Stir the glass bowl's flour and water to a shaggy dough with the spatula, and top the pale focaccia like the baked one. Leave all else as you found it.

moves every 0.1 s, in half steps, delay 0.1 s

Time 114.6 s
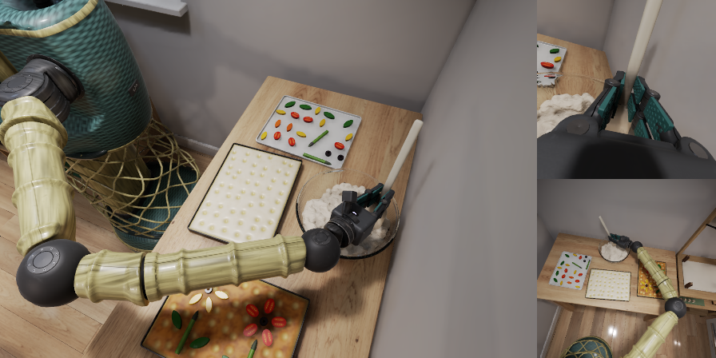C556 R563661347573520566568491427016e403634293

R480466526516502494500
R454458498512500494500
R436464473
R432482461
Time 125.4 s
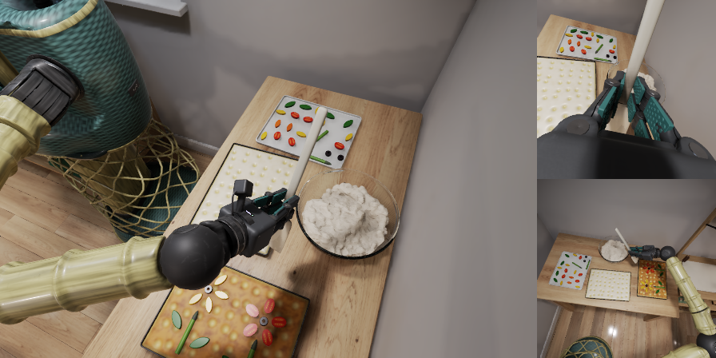C556 R497632323550561561580495440016e348615278

R398496483462482530500e476490500
R410494487468484528500
R432498491476488522500
R454498494482492516500
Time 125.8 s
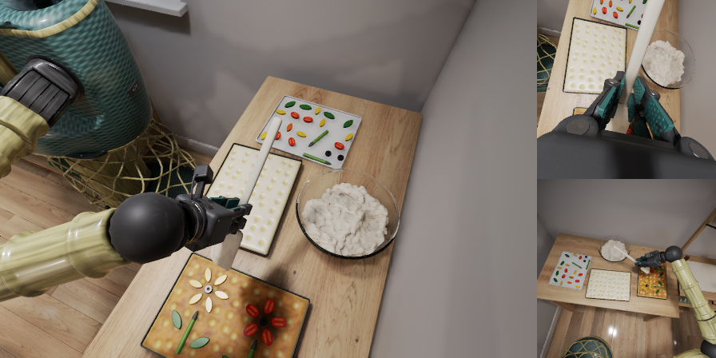C556 R478631319531582548586498449016e344613278

R476498498
hold
R500500504500498502500
R500500504
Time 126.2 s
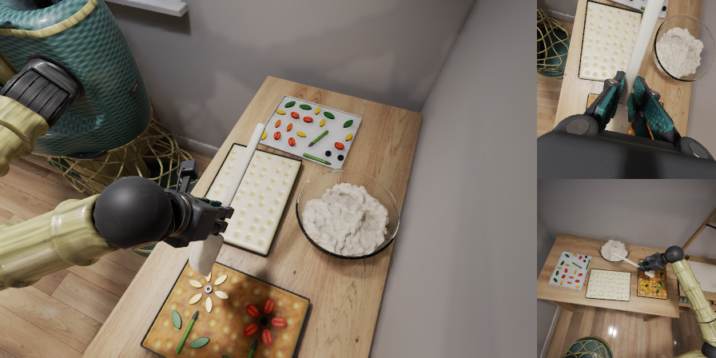C556 R471630318524587542588500452016e343613278

hold
hold
hold
hold
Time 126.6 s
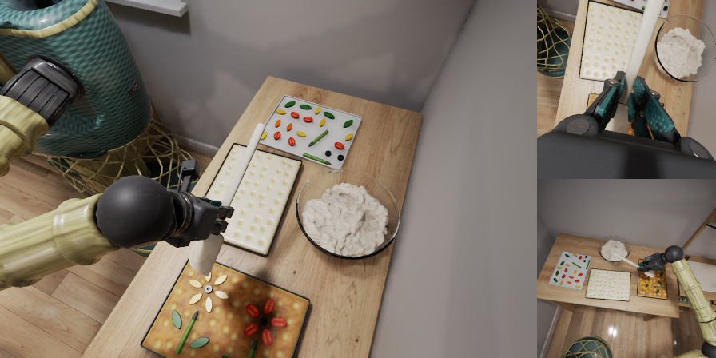C556 R471631318523588542588500452016e343612278

hold
hold
hold
hold
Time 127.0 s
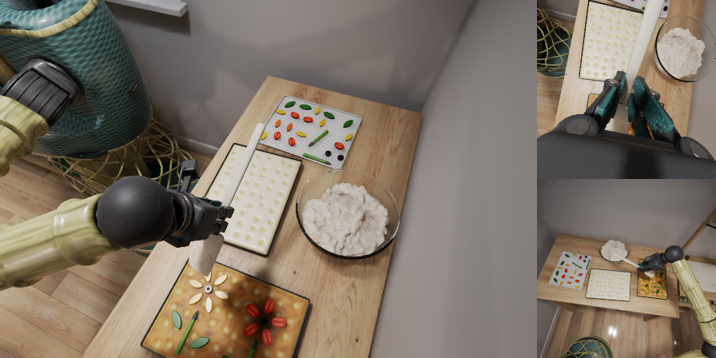C556 R471631318523588542588500452016e343612278

hold
hold
hold
hold
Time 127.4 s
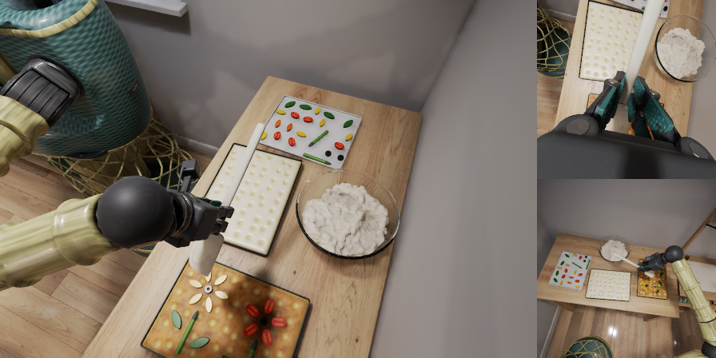C556 R471631318523588542588500453016e343612278

R484510494496498500500
R464522482490498504500
R440534471486496506500
R422546461482494508500
